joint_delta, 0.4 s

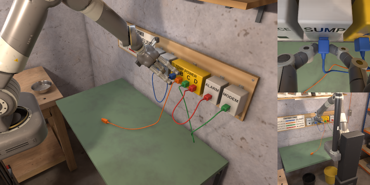R joints 13 29 21 105 129 -16 -34, 763 32 367, 63 -1 -77, 1 -100 1, 17, tips 0 -21 175, 30 124 157, 0 18 178, -30 128 154. Torso joints 984. Camera 150 -733 887, 44 70 -57, 84 -54 -1

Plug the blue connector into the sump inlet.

R511522517468509488481486t500531485i500504496m500454472r500498502
